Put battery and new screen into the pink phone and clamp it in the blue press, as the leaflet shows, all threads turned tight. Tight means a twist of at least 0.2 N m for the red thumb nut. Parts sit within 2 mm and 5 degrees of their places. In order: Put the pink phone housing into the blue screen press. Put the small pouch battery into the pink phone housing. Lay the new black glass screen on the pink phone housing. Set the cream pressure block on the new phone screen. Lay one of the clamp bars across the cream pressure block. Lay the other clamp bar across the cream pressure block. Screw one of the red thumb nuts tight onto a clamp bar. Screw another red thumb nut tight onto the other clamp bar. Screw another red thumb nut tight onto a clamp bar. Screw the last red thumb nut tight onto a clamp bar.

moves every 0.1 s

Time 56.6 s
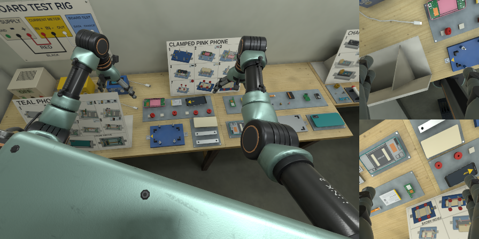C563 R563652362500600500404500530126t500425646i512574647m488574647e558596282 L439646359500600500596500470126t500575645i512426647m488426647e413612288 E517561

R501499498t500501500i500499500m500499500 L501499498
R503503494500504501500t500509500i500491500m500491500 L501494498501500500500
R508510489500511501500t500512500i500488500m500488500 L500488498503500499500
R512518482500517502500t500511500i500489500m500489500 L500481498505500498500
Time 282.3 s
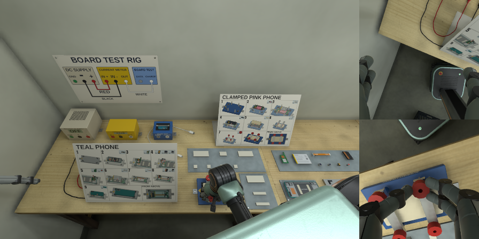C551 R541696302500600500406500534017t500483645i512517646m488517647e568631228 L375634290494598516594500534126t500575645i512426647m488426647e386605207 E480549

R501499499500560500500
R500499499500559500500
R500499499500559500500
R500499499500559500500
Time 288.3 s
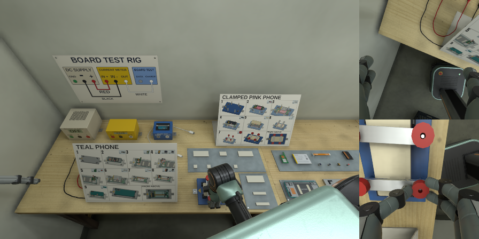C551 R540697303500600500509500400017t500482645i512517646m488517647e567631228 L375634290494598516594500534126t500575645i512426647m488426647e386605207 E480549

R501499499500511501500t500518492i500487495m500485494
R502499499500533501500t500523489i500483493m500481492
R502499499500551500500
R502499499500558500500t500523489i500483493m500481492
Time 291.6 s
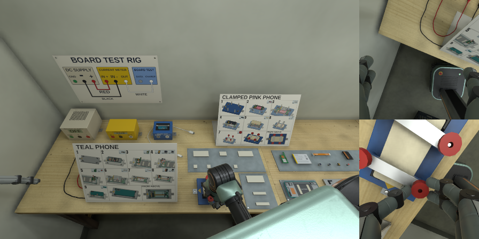C551 R540697303500600500555500416022t500480645i512518646m488519647e566631228 L375634290494598516594500534126t500575645i512426647m488426647e386605207 E480549

R501499500500495500500
R501499499500474500500
R501499499500452501500m500501500
R500500498500440501500
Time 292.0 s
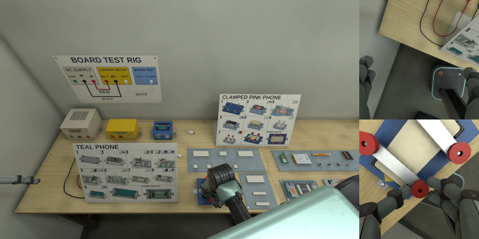C551 R540697303500600500580500440023t500479645i512519646m488520647e567631228 L375634290494598516594500534126t500575645i512426647m488426647e386605207 E480549

R500500498500438500500
R501500498500439500500
R501499499500440500500
R501499499501439500500
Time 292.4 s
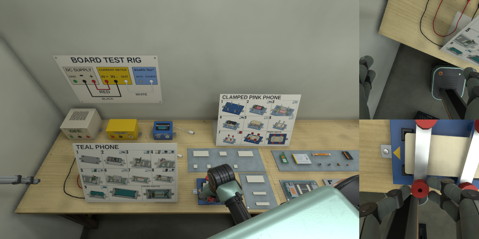C551 R540697303500600500597500523024t500479645i512520646m488520647e566631228 L375634290494598516594500534126t500575645i512426647m488426647e386605207 E480549

R501499499501440500500t500499500i500501500
R502500498500439500500
R502500499500438500500
R502500499500439500500
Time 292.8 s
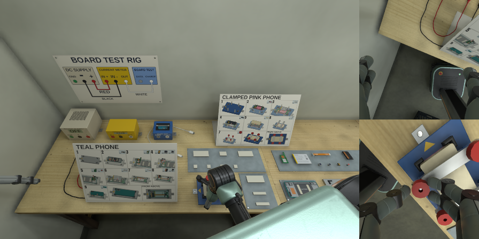C551 R540697302500600501545499589025t500479645i512520646m488520647e566631227 L375634290494598516594500534126t500575645i512426647m488426647e386605207 E480549

R502499499500439500500
R502499499500438500500
R502499500500440500500
R502500500500438500500
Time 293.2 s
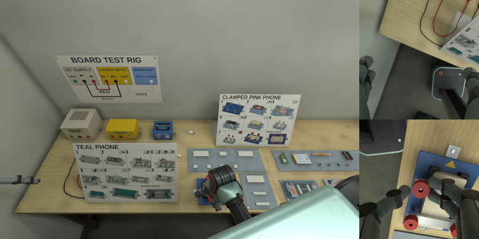C551 R540697302500600501460500592025t500478645i512521646m488520647e567631227 L375634290494598516594500534126t500575645i512426647m488426647e386605207 E480549

R502500500500439500500
R502500500500440500500
R502499501500439500500
R501499501500439500500
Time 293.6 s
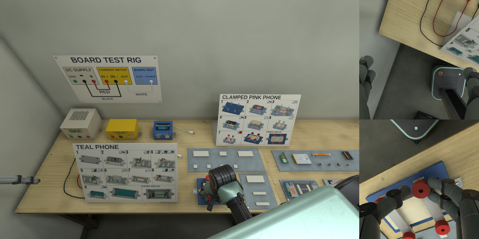C551 R541697302500600501404500529025t500478645i512521646m488520647e568631228 L375634290494598516594500534126t500575645i512426647m488426647e386605207 E480549

R501499500500444500500t500504500i500495500m500494499
R501500500500466500500
Rt500504500m500494500
R501500499500498500500t500501500i500499500m500499500
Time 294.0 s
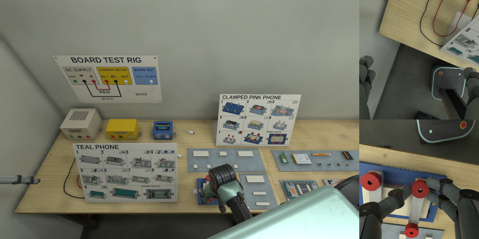C551 R541697303500600500403500477020t500481646i512518647m488517647e568631228 L375634290494598516594500534126t500575645i512426647m488426647e386605207 E480549

Rt500510496i500492497m500492497
Rt500519492i500485494m500486494
Rt500524488i500481492m500481492
hold
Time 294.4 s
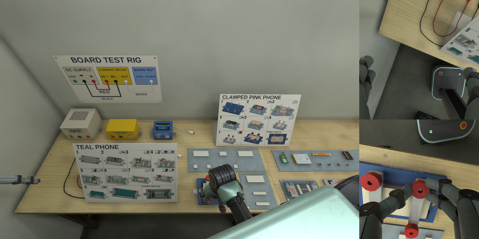C551 R541697303500600500403500477016t500483645i512516646m488516646e567631228 L375634290494598516594500534126t500575645i512426647m488426647e386605207 E480549

Rm500481492
R501499500t500516493i500487495m500486494
Rt500515494i500488496m500486495
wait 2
R501499499500515500500
R501499499500537500500
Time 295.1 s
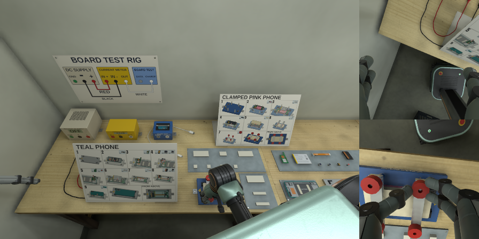C551 R541697303500600500400500491017t500483645i512516646m488517646e568631228 L375634290494598516594500534126t500575645i512426647m488426647e386605207 E480549

R501499499500553500500
R501499499500558500500
R501499498500558500500t500517493i500487495
R501499499500560500500t500519491i500485494m500484493
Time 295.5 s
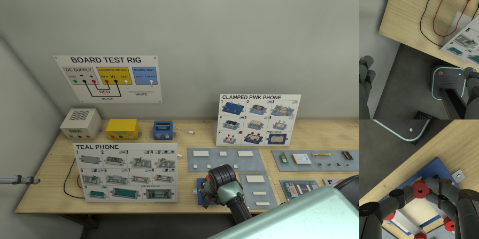C551 R540697302500600500426500567017t500483645i512517646m488517647e567631228 L375634290494598516594500534126t500575645i512426647m488426647e386605207 E480549

R501499499500560500500t500522490i500483493m500482492
R501499499500558500500t500519491i500485494m500483493
R501499499500559500500t500521490i500483493m500482493
R501499499500558500500t500523489i500482493m500481492
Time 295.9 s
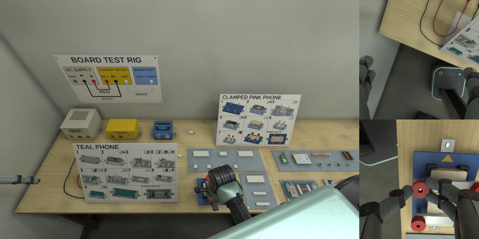C551 R540697302500600500500500600017t500483645i512516646m488516646e567631227 L375634290494598516594500534126t500575645i512426647m488426647e386605207 E480549

R500499499500559500500
R500499499500559500500
R501499499500558500500
R501499500500559501500t500519491i500485494m500483493
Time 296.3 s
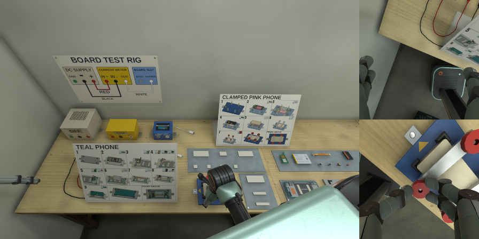C551 R540697302500600500575500566016t500483645i512516646m488516646e566631227 L375634290494598516594500534126t500575645i512426647m488426647e386605207 E480549

R501499500500555501500t500521490i500483493m500482493
R501499500500547500500t500523489m500481492
R501499500500544500500t500517493i500487496m500486495
R501499500500542500500t500516494i500488496m500487495
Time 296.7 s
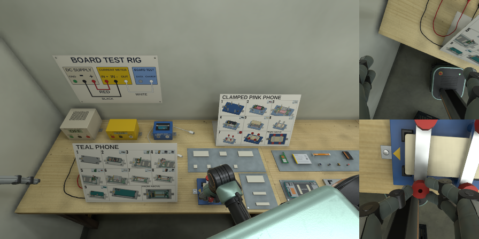C551 R540697303500600501600500505017t500483645i512516646m488516646e566631228 L375634290494598516594500534126t500575645i512426647m488426647e386605207 E480549

R501499500500541500500
R501499500500541500500t500518492i500486495m500484494
R501499499500532501500t500521490i500485494m500483493
R501499499500515501500t500523489i500483493m500481492
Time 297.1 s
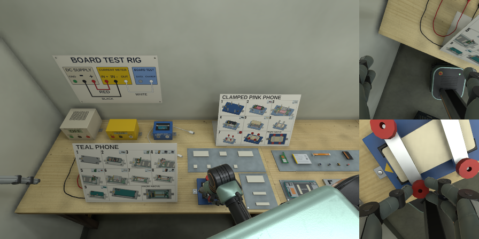C551 R540697303500600501590500457017t500482645i512516646m488517646e566631228 L375634290494598516594500534126t500575645i512426647m488426647e386605207 E480549

hold
hold
Ri500484493
R501499499500501500500
R501499499500509500500
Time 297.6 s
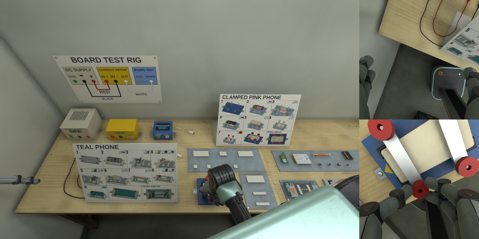C551 R540697303500600500590500456016t500483645i512515646m488516646e567631228 L375634290494598516594500534126t500575645i512426647m488426647e386605207 E480549

R501499499500522500500
R501499499500524500500
R501499499500514500500
hold
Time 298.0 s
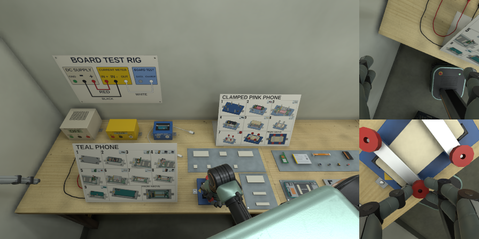C551 R540697303500600500577500436016t500482645i512515646m488517646e566631228 L375634290494598516594500534126t500575645i512426647m488426647e386605207 E480549

hold
Rt500517493i500489496m500486495
Rt500505498i500497499m500496499
Rt500499500i500501500m500501500
Rt500498500i500502500m500502500
Rt500497500i500503500m500503500
Rt500497500i500504500m500504500
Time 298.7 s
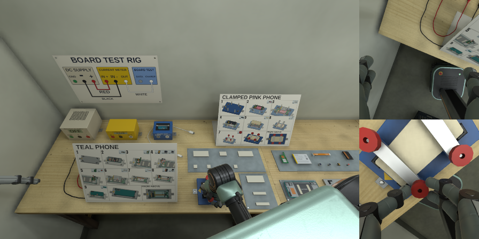C551 R540697303500600500577500436022t500479645i512518646m488519647e566631228 L375634290494598516594500534126t500575645i512426647m488426647e386605207 E480549

Rt500497500
Rt500499500i500503500
Rt500499500i500502500
Ri500502500
R501500500500495500500t500499500
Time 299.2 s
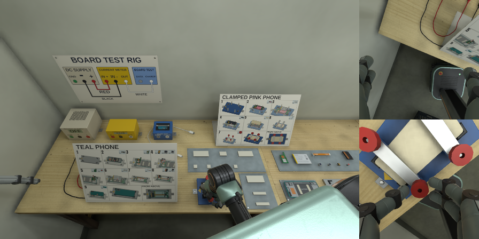C551 R540697303500600500576500436028t500477645i512522646m488522647e566631228 L374634290494598516594500534126t500575645i512426647m488426647e386605207 E480549

R501500500500475500500
R501499499500454500500
R501499498500443500500
R500499498500441500500
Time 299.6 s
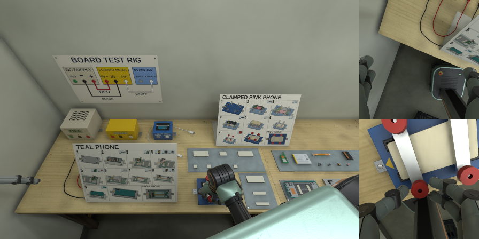C551 R540697303500600500599500485029t500476645i512522646m488522647e566631228 L375634290494598516594500534126t500575645i512426647m488426647e386605207 E480549

R501500499500442501500
R501499499500441501500
R502499498500442500500
R502499498501442500500
